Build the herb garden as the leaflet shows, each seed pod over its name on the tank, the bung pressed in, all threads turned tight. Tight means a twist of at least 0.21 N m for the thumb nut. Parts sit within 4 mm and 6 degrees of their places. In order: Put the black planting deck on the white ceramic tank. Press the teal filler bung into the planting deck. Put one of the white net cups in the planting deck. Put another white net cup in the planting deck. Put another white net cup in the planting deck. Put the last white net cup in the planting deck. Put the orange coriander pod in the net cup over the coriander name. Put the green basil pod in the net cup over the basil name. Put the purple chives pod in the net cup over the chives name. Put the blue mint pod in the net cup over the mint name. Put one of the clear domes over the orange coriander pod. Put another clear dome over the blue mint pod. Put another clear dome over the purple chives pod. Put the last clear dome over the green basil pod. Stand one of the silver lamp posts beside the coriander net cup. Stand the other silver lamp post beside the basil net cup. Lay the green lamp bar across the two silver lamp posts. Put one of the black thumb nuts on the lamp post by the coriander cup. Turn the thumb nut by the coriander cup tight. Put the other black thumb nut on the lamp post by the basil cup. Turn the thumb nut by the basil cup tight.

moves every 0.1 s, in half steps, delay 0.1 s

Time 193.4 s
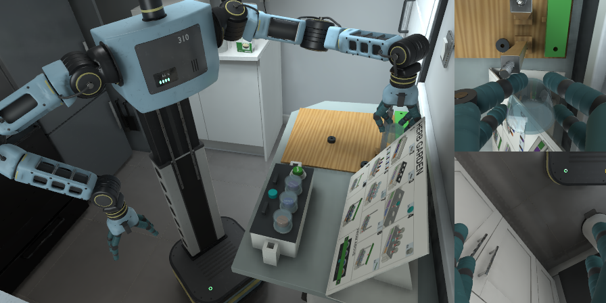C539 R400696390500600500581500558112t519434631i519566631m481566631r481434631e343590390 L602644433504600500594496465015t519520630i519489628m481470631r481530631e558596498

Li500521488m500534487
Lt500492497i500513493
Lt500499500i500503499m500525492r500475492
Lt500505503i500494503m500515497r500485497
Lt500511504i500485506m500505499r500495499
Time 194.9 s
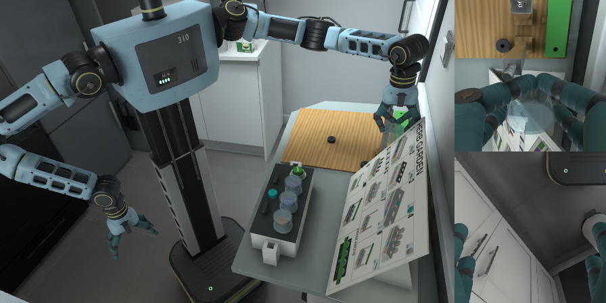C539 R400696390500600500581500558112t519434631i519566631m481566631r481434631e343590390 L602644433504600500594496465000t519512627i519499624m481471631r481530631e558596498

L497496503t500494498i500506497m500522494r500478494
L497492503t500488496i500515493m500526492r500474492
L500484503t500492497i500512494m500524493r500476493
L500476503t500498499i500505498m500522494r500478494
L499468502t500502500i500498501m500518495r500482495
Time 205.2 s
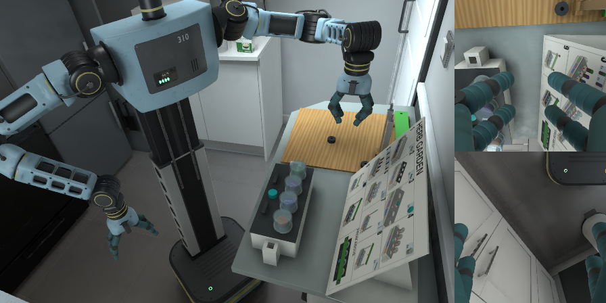C539 R400696390500600500581500558112t519434631i519566631m481566631r481434631e343590390 L570631431496600496591502459029t519523630i519478630m481478630r481522630e559593507

L620504516505492494500t500501501i500497502m500497502r500502502
L607512513505494494500m500497501
L589518513504494495500t500503501
L562520508502496494500
L537518506i500499500
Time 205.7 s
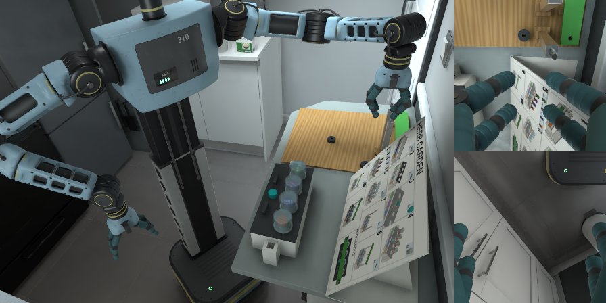C539 R400696390500600500581500558112t519434631i519566631m481566631r481434631e343590390 L595631434498600499593502464028t519522631i519478631m481478631r481522631e559591500

L517512504r500501500
hold
hold
hold
L499514502
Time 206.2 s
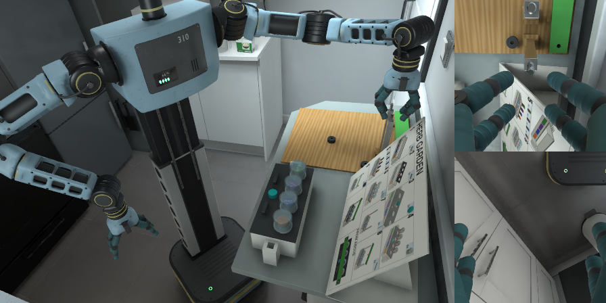C539 R400696390500600500581500558112t519434631i519566631m481566631r481434631e343590390 L600634434500600500594500465030t519523631i519477631m481477631r481523631e559591498

L499530504500502500500
L499556504
L499572504500502500500
L499574502
L499566502t500495500i500505500m500504500r500494500
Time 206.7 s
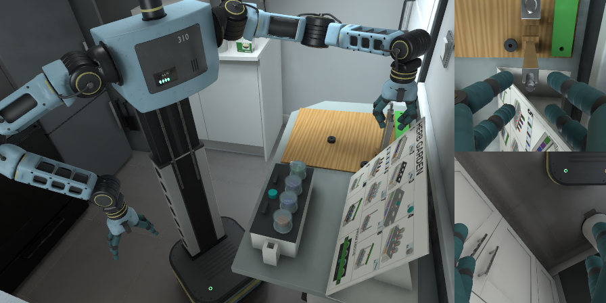C539 R400696390500600500581500558112t519434631i519566631m481566631r481434631e343590390 L600642435500600500593500464030t519523631i519477631m481477631r481523631e559594499

L499548502
L497530503t500495500i500505500m500504500
L497514503t500495500i500505500m500504500r500494500
Lt500495500i500505500m500504500r500494500
L499500502t500495500i500505500m500504500r500494500
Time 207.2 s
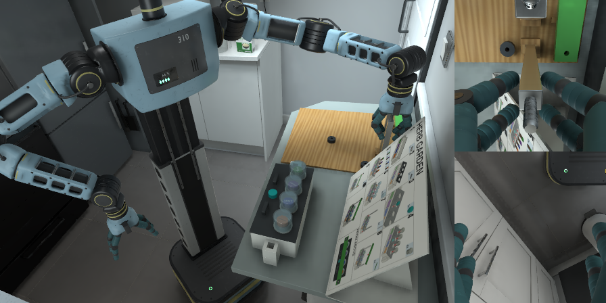C539 R400696390500600500581500558112t519434631i519566631m481566631r481434631e343590390 L600652435500600500593500464017t519516631i519483631m481482631r481516631e558597499

Lt500495500i500505500m500504500r500495500
Lt500501500i500501500m500504501
Lt500501500m500504501
Lm500505500
Lt500490496i500514495m500510495r500488495
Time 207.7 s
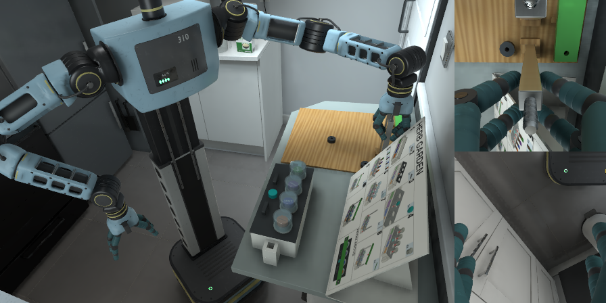C539 R400696390500600500581500558112t519434631i519566631m481566631r481434631e343590390 L600652434500600500593500464014t519515632i519485632m481488632r481510631e558597499

Lt500482492i500525488m500520489r500478488
Lt500477488i500532481m500526482r500471481
L497490503t500479489m500523485r500476483
L497478503r500476484
L499450502t500480490m500522486
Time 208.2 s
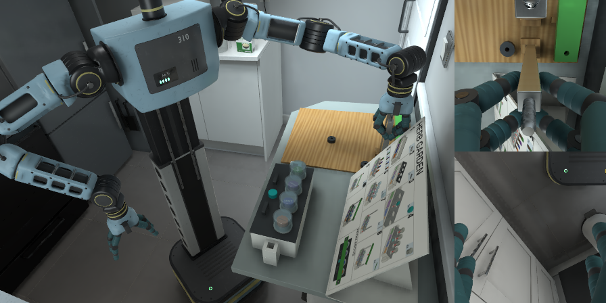C539 R400696390500600500581500558112t519434631i519566631m481566631r481434631e343590390 L600652435500600500593500464009t519512630i519487631m481494628r481504629e558597499

L499418502
L485394495
L463384484
L437390472
L415400461
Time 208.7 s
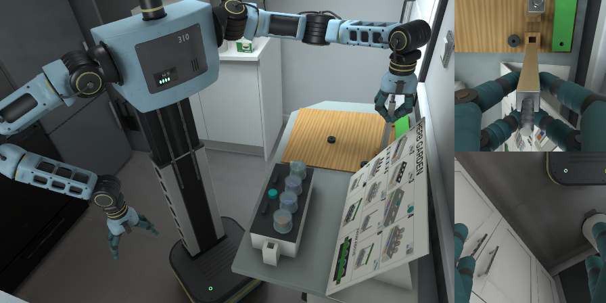C539 R400696390500600500581500558112t519434631i519566631m481566631r481434631e343590390 L597633433500600500593500464009t519512630i519487631m481494628r481504629e559592499

L400414454e505470478
L391426446e506460471
L386434442e506448466
L386438439e502448457
L386444436e499446449
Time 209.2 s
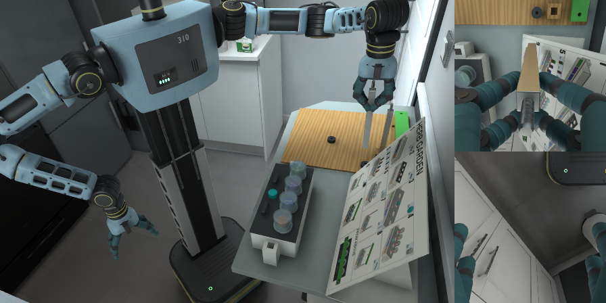C539 R400696390500600500581500558112t519434631i519566631m481566631r481434631e343590390 L576616422501600500593499464009t519512630i519487631m481494628r481504629e560585495

Re500500500 L384448432e494440439
L384454429e488436431
L385456425e482438426
L388462422e472446413
L389468418e465458409
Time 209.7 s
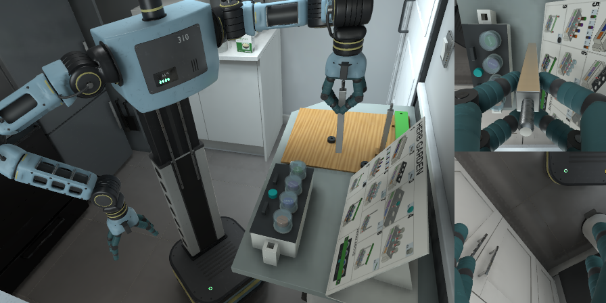C539 R400696390500600500581500558112t519434631i519566631m481566631r481434631e343590390 L552606407501600500593499464009t519512630i519487631m481494628r481504629e559573482

L389476415
L390480413
L393490410
L395500407
L398514407
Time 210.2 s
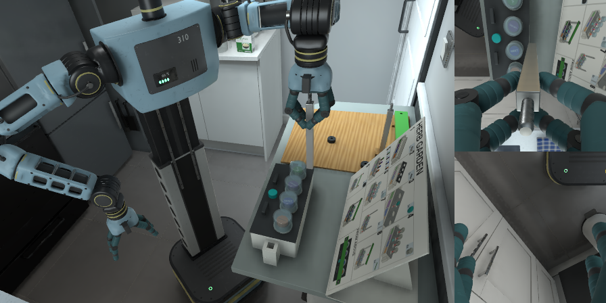C539 R400696390500600500581500558112t519434631i519566631m481566631r481434631e343590390 L531602390500600501593500464009t519512630i519487631m481494628r481504629e549566462

L402526405
L409544409
L418566414
L432586426
L446606440
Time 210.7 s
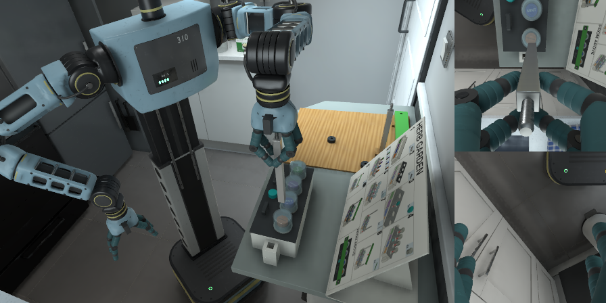C539 R400696390500600500581500558112t519434631i519566631m481566631r481434631e343590390 L509610368500600501593501464009t519512630i519487631m481494628r481504629e530567443

L460612458
L477608475
L489588488
L497564497
L499538502
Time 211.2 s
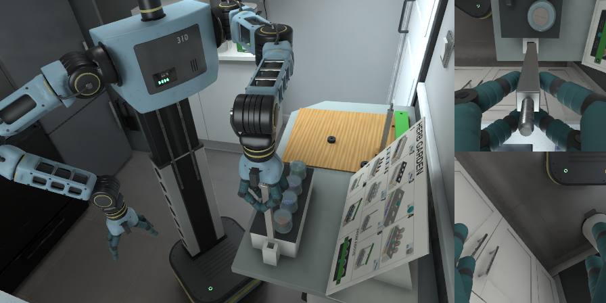C539 R400696390500600500581500558112t519434631i519566631m481566631r481434631e343590390 L502632360500600501593500464009t519512630i519487631m481494628r481504629e518576436

hold
hold
hold
R500498503
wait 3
L500498506t500480491i500532481
L502498507
hold
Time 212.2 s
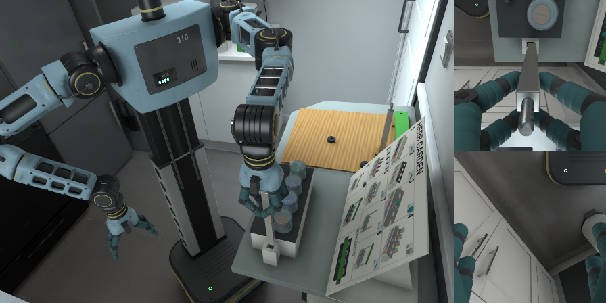C539 R400696390500600500581500558112t519434631i519566631m481566631r481434631e343590390 L502635360500600500593500464009t519512630i519487631m481494628r481504629e518579436

hold
hold
L500500506
L502504504500498503500
L503508505499498504500
L503510505
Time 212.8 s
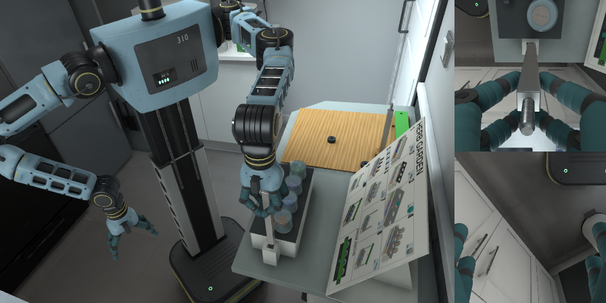C539 R400696390500600500581500558112t519434631i519566631m481566631r481434631e343590390 L502635360500600500593500464009t519512630i519487631m481494628r481504629e518579436

L502510504499500504500
L502508504
L502508504
L499508504
L500512506
